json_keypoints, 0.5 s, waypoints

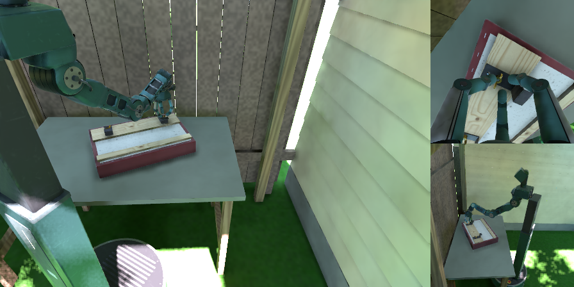R 636 102 124, 0 -1 -100, -61 -79 1, 26, tips 0 -21 153, 18 11 152, -19 11 153. Base. Camera -319 -678 819, 73 35 -59, 46 -89 5
{"arm": {"points": [635.7, 103.2, 244.2, 649.8, 120.6, 124.1, 621.5, 83.9, 124.4], "thumb": [0.0, -21.5, 152.5], "index": [18.3, 10.6, 152.2], "middle": [-19.0, 11.0, 152.5]}, "base": [0.0, 0.0, 0.000]}

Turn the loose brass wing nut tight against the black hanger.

{"arm": {"points": [638.8, 108.0, 248.1, 637.9, 131.0, 128.0, 647.8, 85.3, 128.3], "thumb": [0.0, -21.5, 152.9], "index": [18.1, 10.7, 152.2], "middle": [-20.0, 11.4, 153.1]}}
